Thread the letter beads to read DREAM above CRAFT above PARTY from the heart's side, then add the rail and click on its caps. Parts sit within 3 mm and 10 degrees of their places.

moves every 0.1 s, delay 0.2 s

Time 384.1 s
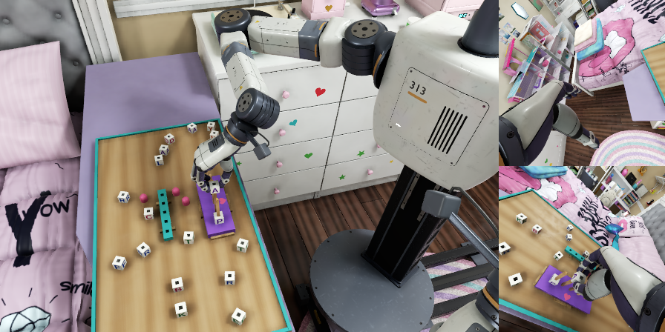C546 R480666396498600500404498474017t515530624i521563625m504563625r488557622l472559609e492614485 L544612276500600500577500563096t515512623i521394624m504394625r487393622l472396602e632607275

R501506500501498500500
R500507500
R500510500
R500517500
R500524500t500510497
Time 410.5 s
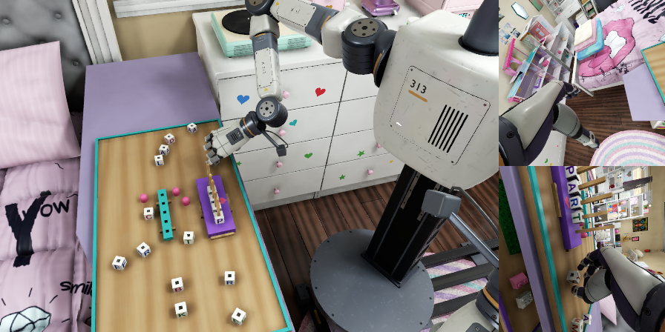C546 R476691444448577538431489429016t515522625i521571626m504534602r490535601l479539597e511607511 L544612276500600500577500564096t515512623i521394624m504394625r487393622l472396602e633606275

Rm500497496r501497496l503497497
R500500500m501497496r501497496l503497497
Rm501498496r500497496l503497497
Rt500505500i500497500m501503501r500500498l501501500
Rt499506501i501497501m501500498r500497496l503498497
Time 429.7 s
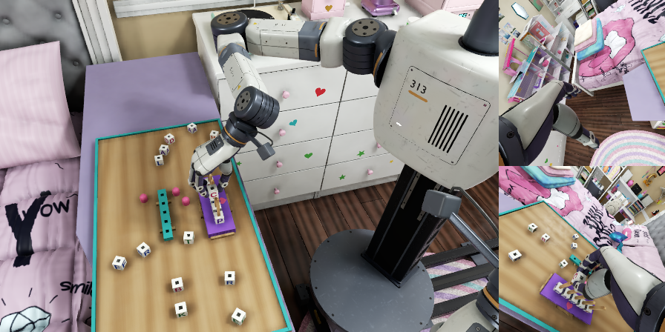C546 R482662388498600499404497470017t516531624i521564626m505564626r487559622l472561610e489615479 L544612276500600500577500564096t515512623i521394624m504394625r487393622l472396602e633606275

hold
R500502500501500500500
R500500500
hold
hold
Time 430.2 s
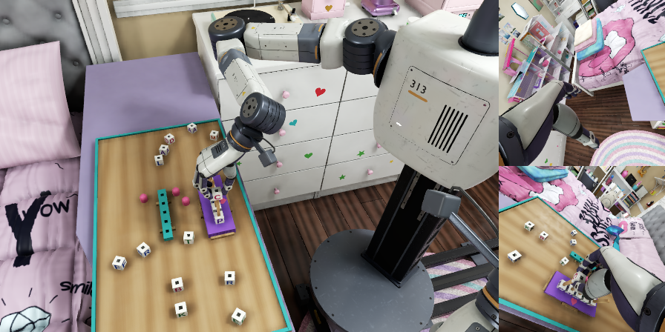C546 R483664388498600500403498474017t516531624i521564626m505564626r487559622l472561610e488616477 L544612276500600500577500563096t515512623i521394624m504394625r487393622l472396602e633606275

R500502500499499500500
R500504500499498500500
R501506500
R501506500t500510497i500493498
R500508500
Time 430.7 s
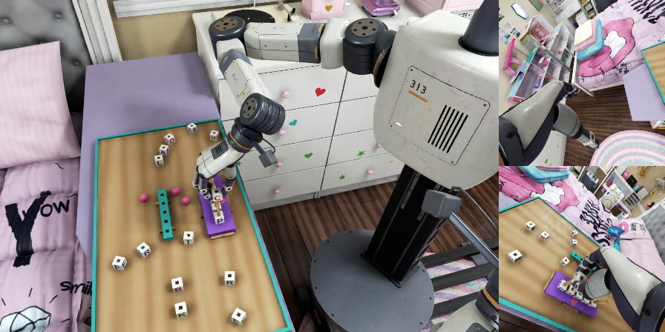C546 R483665388498600499404498472017t516531624i521564626m505564626r487559622l472561610e489616477 L544612276500600500577500563096t515512623i521394624m504394625r487393622l472396602e633606275

R500511500
R500517500
R500522500
R500526500
R500526500
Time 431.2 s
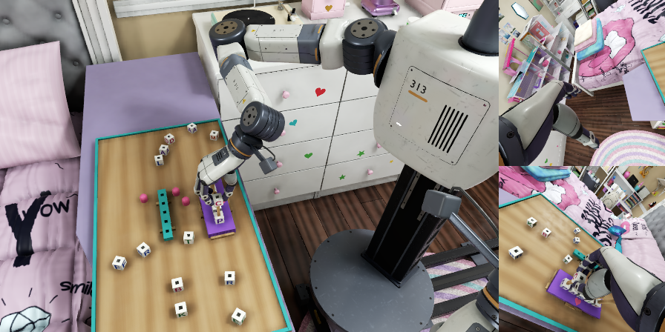C546 R483672388498600499404498472017t516531624i521564626m505564626r487559622l472561610e489619477 L544612276500600500577500563096t515512623i521394624m504394625r487393622l472396602e633606275

R500521500
R500515501
R500508501
hold
hold
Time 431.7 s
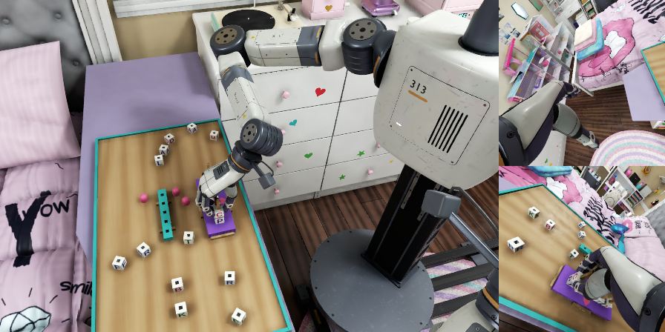C546 R483681388498600499404498472017t516531624i521564626m505564626r487559622l472561610e490623477 L544612276500600500577500563096t515512623i521394624m504394625r487393622l472396602e633606275

R500500500
hold
Rt500505499i500497499m500498499
R500501500t500501500i500499500m500499500
Rt500498500i500502500m500502500r500502500l500502500
Rt500496500i500504500m500504500r500505500l500505500
R501494496t500489500i500511500m500509500r500511500l500513500e497495495
R502484488t500488500i500510500m500510500r500515500l501511500
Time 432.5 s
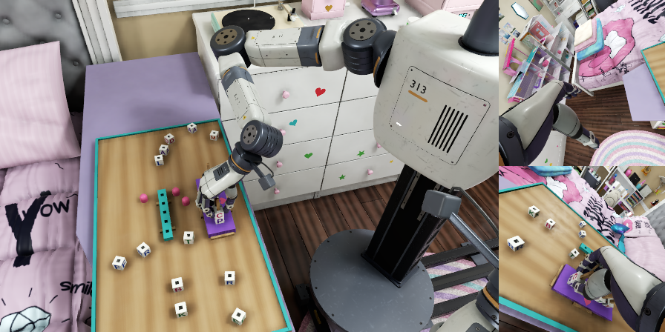C546 R483681388498600499404498472021t516529624i521565626m505565626r487560622l472562610e490623477 L544612276500600500577500563096t515512623i521394624m504394625r487393622l472396602e633606275

R505481474500502500500t500492500r500510500l501510500
R508488458500507500500i500502500r500506500l500506499
R510496447500510499500
R511501442501512499500e495515424
R511507444501512499500e501513428
